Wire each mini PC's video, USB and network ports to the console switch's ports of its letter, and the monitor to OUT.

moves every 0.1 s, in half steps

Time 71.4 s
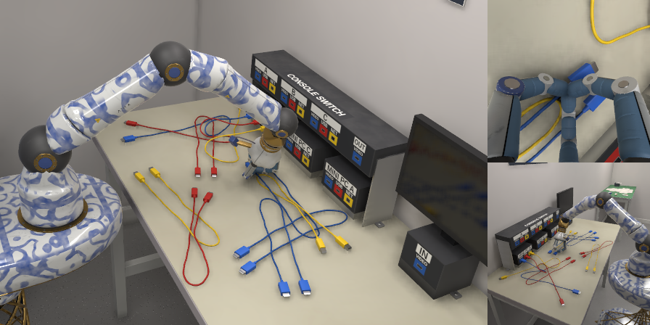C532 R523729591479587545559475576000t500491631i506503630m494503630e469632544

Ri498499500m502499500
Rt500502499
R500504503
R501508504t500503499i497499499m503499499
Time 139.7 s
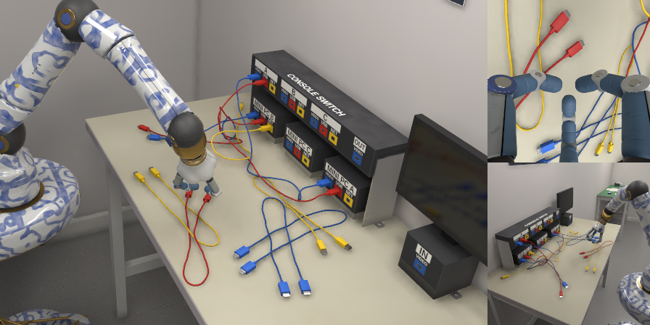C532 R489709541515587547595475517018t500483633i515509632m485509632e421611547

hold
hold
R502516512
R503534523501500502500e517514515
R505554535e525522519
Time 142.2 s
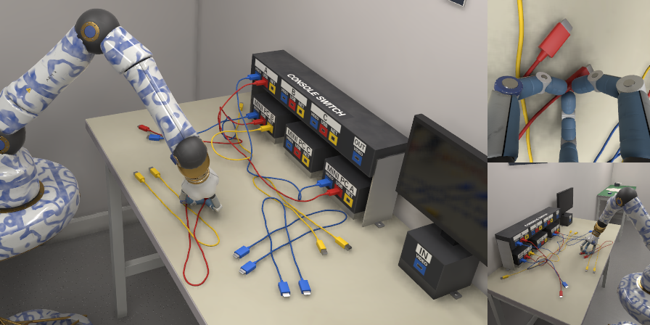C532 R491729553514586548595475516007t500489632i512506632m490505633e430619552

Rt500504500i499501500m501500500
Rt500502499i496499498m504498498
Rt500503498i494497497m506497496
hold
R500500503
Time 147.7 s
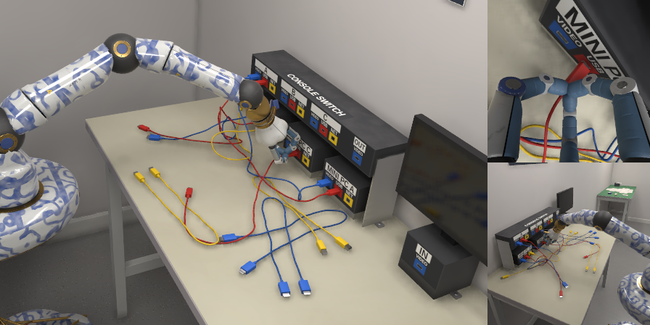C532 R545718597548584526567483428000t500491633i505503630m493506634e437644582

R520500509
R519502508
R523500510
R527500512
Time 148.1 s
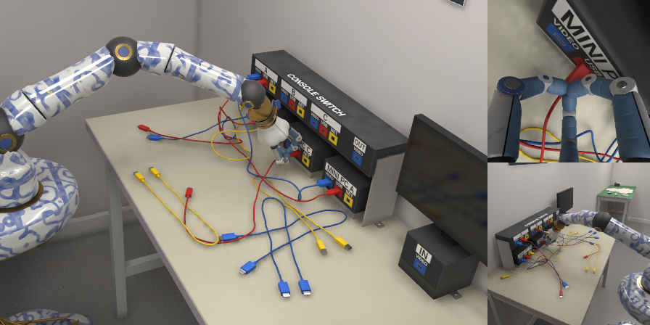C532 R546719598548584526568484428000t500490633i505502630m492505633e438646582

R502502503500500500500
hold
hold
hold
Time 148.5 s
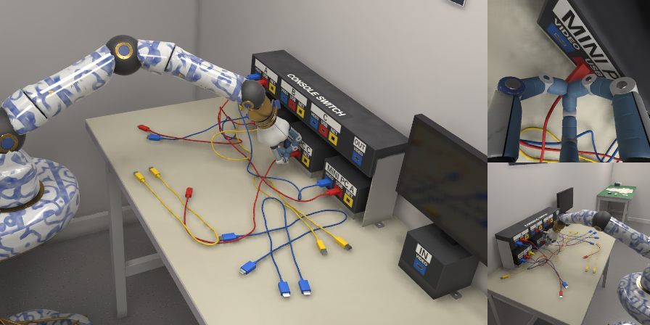C532 R546719598547584526568484428000t500491633i505503630m493506634e438644582

hold
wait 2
R504498505500500497500t500511492i490495492m515490487
R502498503t500508494i494497495m511493490
R497498500t500499498i502501500m501498496
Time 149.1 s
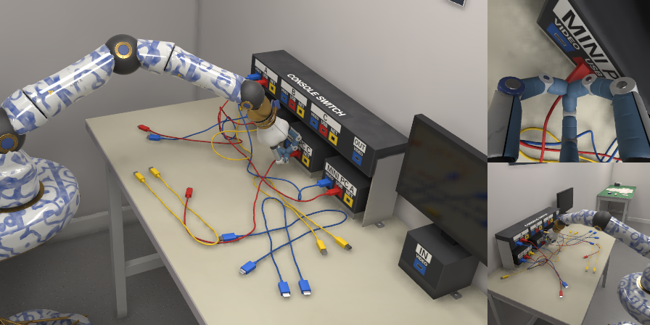C532 R546719598548584526568483428000t500491633i505503630m493506634e437644582

R492494496t500493499i509505502m494502498
R480488491t500492500i509506503m492503499
R468476485m492503500
R456464476m496502501
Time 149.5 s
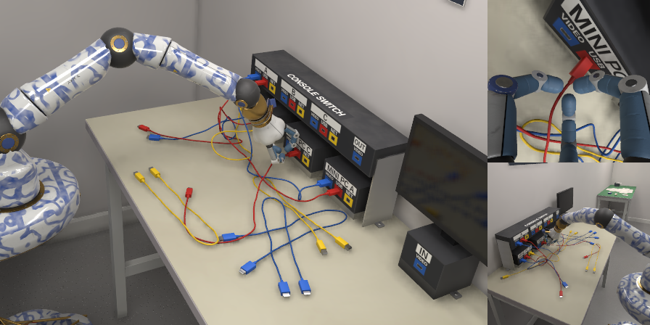C532 R542716596549583526568483428016t500484632i513508632m486508632e434638582

R444454468498498501500
R426454462497480502500i501500500
R411460456495460504500e456424454
R403470452494442502500e462434443
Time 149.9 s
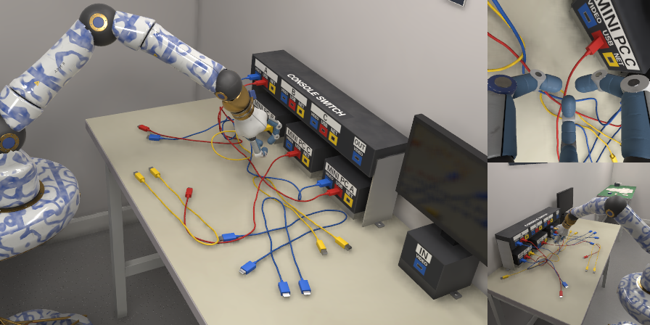C532 R527707589544584531577482439019t500483633i515509633m485509633e424623576

R398480456492432503500
R397482457492426503500
R398484456491424502500
R398484456493424501500
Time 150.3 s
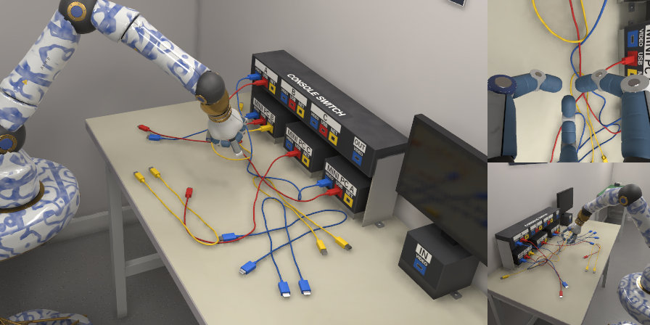C532 R505703580525586545597480486019t500483633i515508633m485509633e418612564

R397482457493424501500
R397482457493424501500
R397484457492422499500
R397484457493422498500e471480480
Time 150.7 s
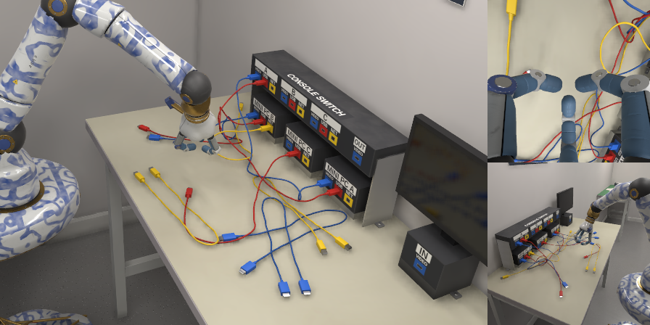C532 R482699571501588547589478539019t500483633i515508633m485509633e411606556

R398484458496424498500
R402490463496428498500
R410500467496432498500
R435526483496450498500
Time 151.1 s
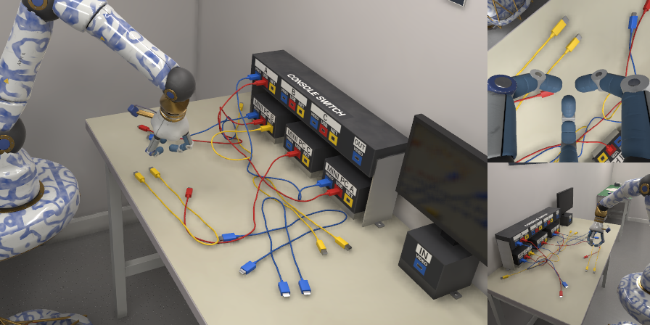C532 R461698564481589541557477578019t500483633i515508633m485509633e403602551

R462550497497468500500
R484556505498484501500
R497546505
R501526504
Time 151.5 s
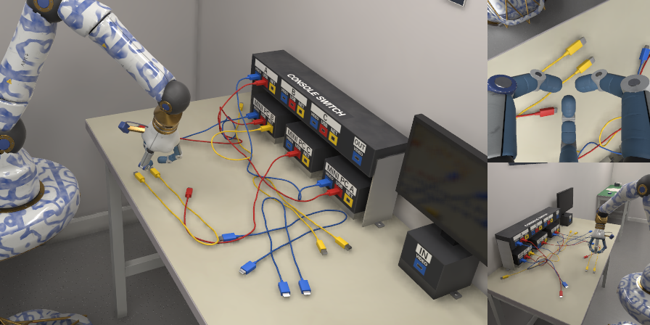C532 R456708564476590537545477586019t500483633i515508633m485509633e407604553

hold
R500500500
hold
R500502500
R494516505501498502500
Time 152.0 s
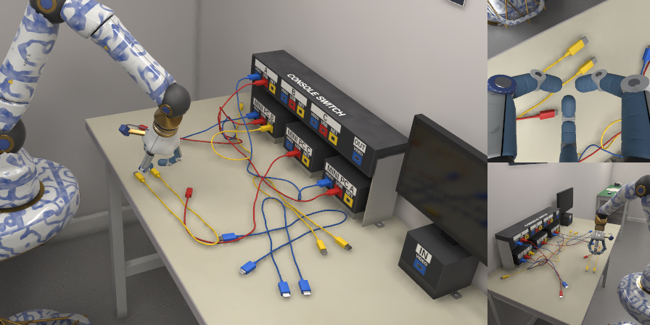C532 R456709564476590536545477586019t500483633i515508633m485509633e407604553

R484532512502498503500
R476552519504498505500
R472562522507498505500
R475554520505498506500
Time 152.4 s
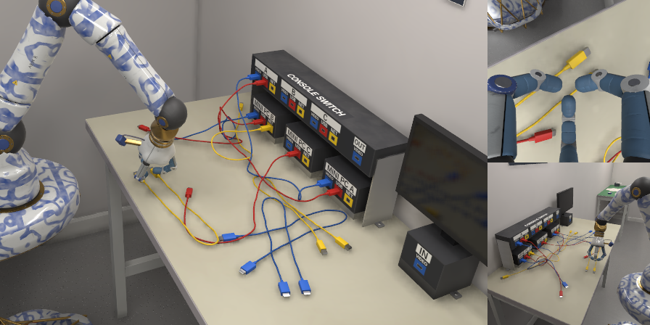C532 R451719568472588539544476586019t500483633i515508633m485509633e412607555

R481540515504498505500e524516517
R487528510
R493522508
R497518505
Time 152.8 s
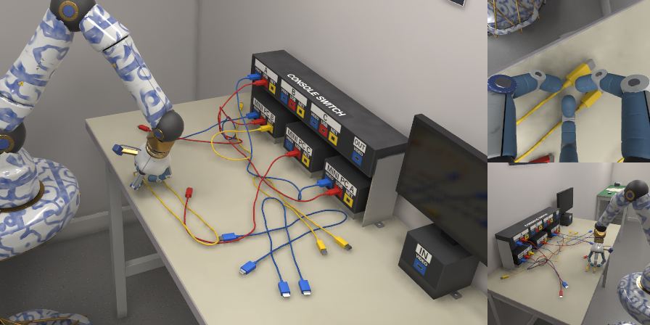C532 R448726570470587540544475586019t500483633i515508633m485509633e416610558

R497516505
R497510502
hold
hold
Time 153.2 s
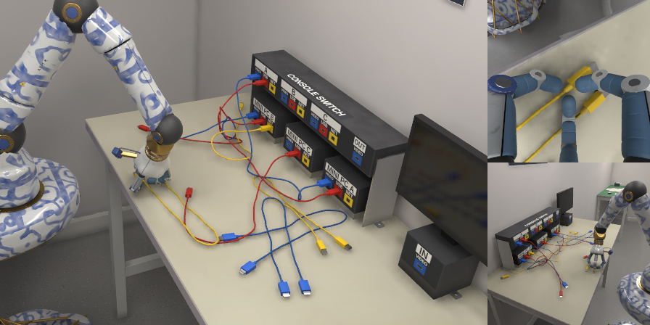C532 R448728571470587540544475586019t500483632i515509632m485509632e417610558

hold
R498504501
R498506501t500503500i498499500m502499500
Rt500505500i496498500m504498500
hold
Rt500504500m504497500
Rt500504500m504497500
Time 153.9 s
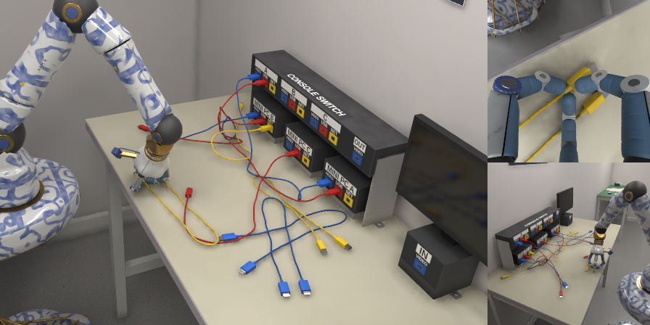C532 R448728571470587540544475586012t500488632i514509632m489507632e418611558

Rt500504500m504497500
Rt500504500i501500501m502499500
Rt500502500m499500500
Rt500503498i495497498m506497496
Rt500506495i490494495m511493492
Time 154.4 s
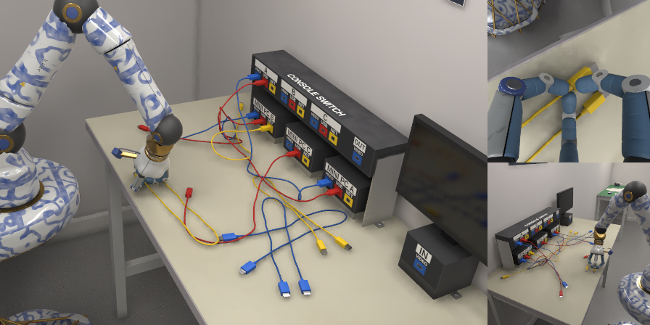C532 R448729571470587540544475586008t500492633i515509631m491506633e418611558

Rt500509493i486492492m514491489
R500500500
R500494500t500509493
R500482497t500507496i498498500m509493493
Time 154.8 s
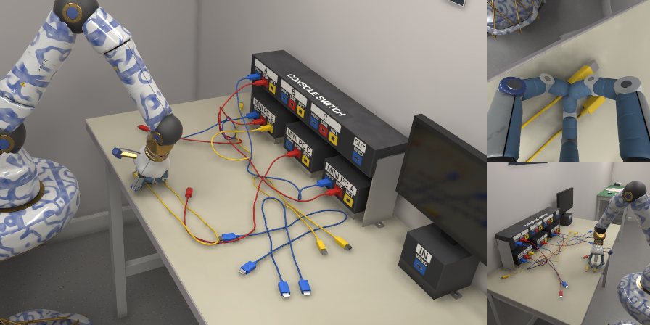C532 R448728571470587540544475586001t500492632i507504627m493506632e417610558

R503472495
R507462492t500507495i497498499
R507456492t500508495m510492492
R507460492
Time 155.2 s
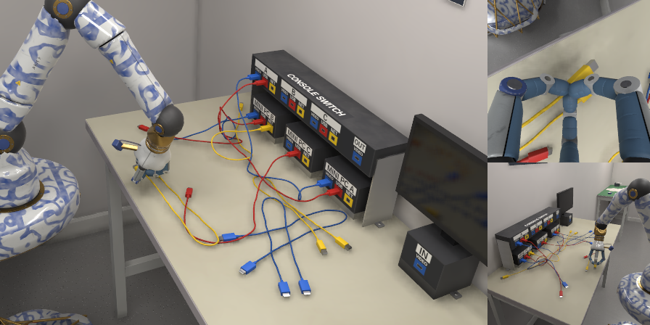C532 R449721570470587540544475586001t500492633i507504628m493506633e413607556

R505468493
R503482495
hold
R500500500
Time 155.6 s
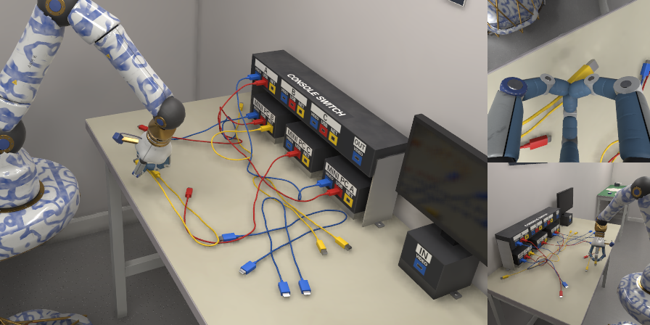C532 R450717569470587540544475586001t500493633i507504628m493506633e411606555

hold
hold
hold
R500480500
R506464501500504500500
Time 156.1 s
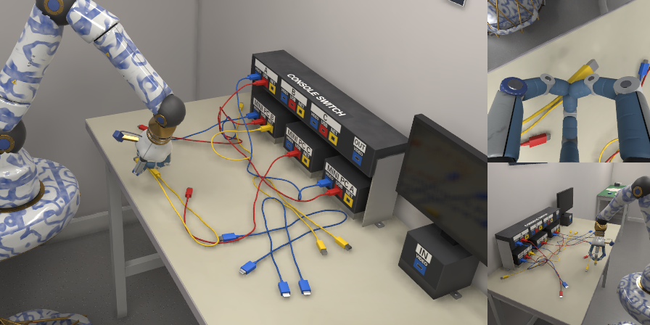C532 R450714569470587540544475586001t500493633i507504628m493506633e410605555

R531464504500520500500
R559476507501538502500
R584490510501556502500
R600498510501568502500t500508494i495497498m511491491
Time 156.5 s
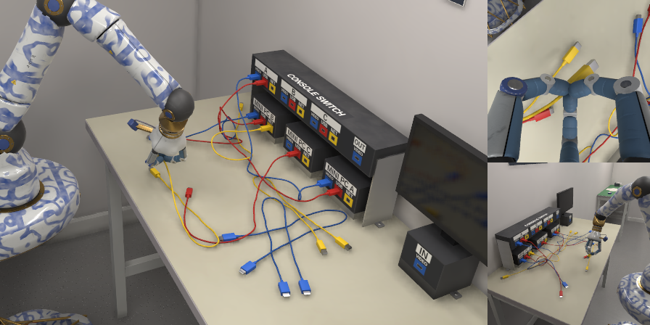C532 R464710571483586547569476568001t500493633i507504629m493506633e410606554

R608502511503574500500t500509493i494496497m512491490e530520515
R610502513503576500500t500511492i493496495m514490488
R611502514503578500500i492495494m515489487
R611500514504578499500
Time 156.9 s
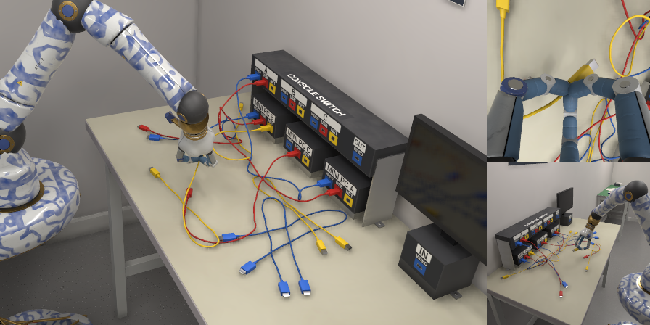C532 R488710573509586551595477521000t500493633i507504629m493506634e417610558

R611502514504578499500
R609502515503578498500
R612500516503578498500
R609500518503574498500e519534553
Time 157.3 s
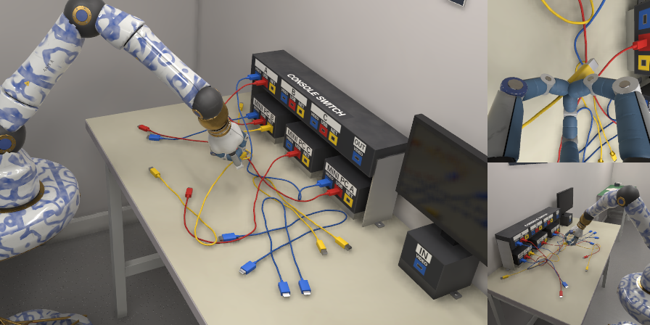C532 R512710576534585540592478467000t500493633i507504629m493506634e421615564

R599504519502566496500
R590506520502556496500
R576510519502540496500
R563516522500526497500
